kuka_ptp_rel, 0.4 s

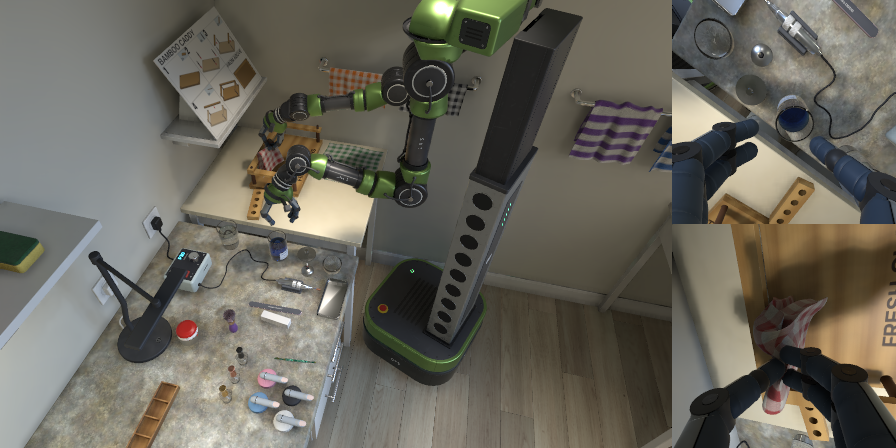R joints -35 42 40 -25 -27 -151, 712 179 155, 28 11 -95, -89 -36 -30, 0, tips 0 -8 145, 12 5 147, -12 5 147. L joints 32 -6 116 -16 -73 -155, 401 459 167, 0 0 -100, 54 84 0, 45, tips 0 32 146, 12 -30 147, -12 -31 147. Torso joints 745. Base. Camera -340 1166 1219, 41 -55 -73, -80 -60 0

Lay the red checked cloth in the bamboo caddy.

R: PTP_REL {A1 -0.60, A2 -3.74, A3 -1.38, A4 -27.72, A5 8.52, A6 27.85}
L: GRIP(44.8)
